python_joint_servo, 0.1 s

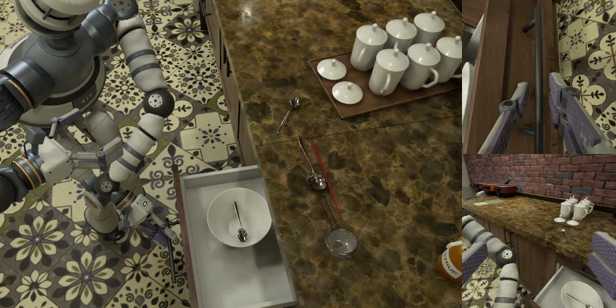R joints 141 78 89 107 -11 -58 119, 381 -166 520, 12 98 -13, 99 -11 2, 120. L joints 89 -20 62 68 18 84 54, 466 -139 34, 83 3 -56, -48 -48 -74, 27. Torso joints 360. Camera 893 -464 1208, -31 48 -82, 83 56 1
right.servo_j([2.458, 1.363, 1.548, 1.875, -0.197, -1.017, 2.081])
right.gripper.move(0.120)
left.servo_j([1.561, -0.357, 1.076, 1.183, 0.308, 1.463, 0.945])
left.gripper.move(0.027)
torso.move(0.360)

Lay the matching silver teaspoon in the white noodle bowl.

left.servo_j([1.565, -0.357, 1.079, 1.204, 0.310, 1.483, 0.948])
